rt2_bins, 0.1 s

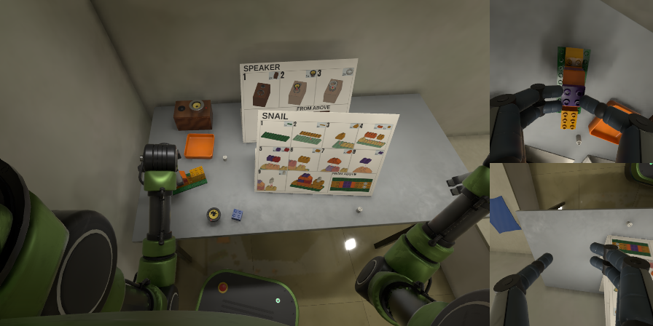R 473 -492 1012, 24 -11 -97, -31 93 -18, 56, tips 0 -37 146, 12 36 147, -12 36 146. L 425 325 834, 2 1 -100, 83 56 2, 21, tips 0 19 128, 12 -19 130, -12 -19 130. Base. Head 12 59. Camera 97 13 1560, 50 11 -86, 21 -98 0

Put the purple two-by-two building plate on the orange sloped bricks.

0 128 128 128 128 128 128 141 128 128 128 128 128 128 128 128 128 128 128 127 128 128 128 242 128 128 128 128 128 128 128 128 128 128 128 128 128 128
